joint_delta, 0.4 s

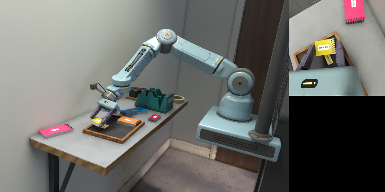R joints -1 66 49 95 -157 1 -86, 567 429 858, 18 75 -63, 97 -23 0, 58. Torso joints 515. Camera 1 1165 1229, 41 -87 -28, -89 -45 9

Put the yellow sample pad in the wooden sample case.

R468499465471626341373487
